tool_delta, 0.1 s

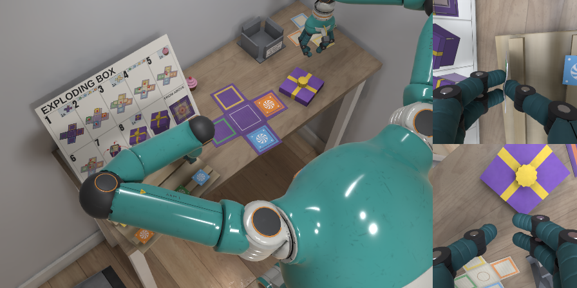R 308 1111 1035, 1 100 -1, -99 1 -15, 16, tips 0 -17 145, 12 16 146, -12 16 146. L -105 1150 683, -27 91 30, 59 41 -70, 0, tips 0 7 145, 12 -7 146, -12 -7 146. Base. Camera 2021, 0 85 52, 100 0 0

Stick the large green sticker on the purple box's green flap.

R500500500500500500501t500499500i500500500m500500500 L552492504501502505501t500492496i500507497m500506497
